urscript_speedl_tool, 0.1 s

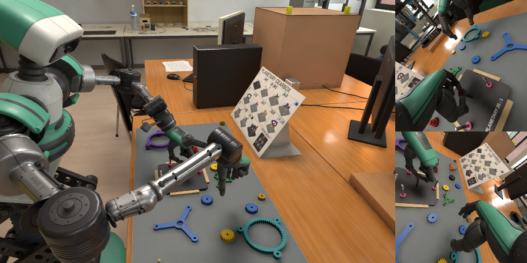R 93 516 620, 0 100 0, 40 0 92, 63, tips 14 7 124, 24 86 126, 6 86 125, -10 40 66, -21 39 59. L -47 573 793, -2 100 -1, -94 -1 34, 7, tips 18 -31 107, 18 -62 108, 6 -45 64, -10 -41 58, -22 -41 52. Base. Camera 1377, 1 49 87, 100 -2 0

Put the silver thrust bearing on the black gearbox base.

speedl(in_tool([0.000, 0.000, 0.000, 0.00, 0.00, 0.00]), a=5) # right
rq_move(86) # right
set_thumb([0.000, 0.000, 0.000]) # right
set_index([0.000, 0.000, 0.000]) # right
set_middle([0.000, 0.000, 0.000]) # right
set_ring([0.000, 0.000, 0.000]) # right
set_little([0.000, 0.000, 0.000]) # right
speedl(in_tool([0.002, -0.001, 0.009, 0.00, 0.00, 0.00]), a=5) # left
rq_move(255) # left
set_thumb([0.000, 0.000, 0.000]) # left
set_index([0.000, 0.000, 0.000]) # left
set_middle([0.000, 0.000, 0.000]) # left
set_ring([0.000, 0.000, 0.000]) # left
set_little([0.000, 0.000, 0.000]) # left
set_base([0.000, 0.000, 0.00])
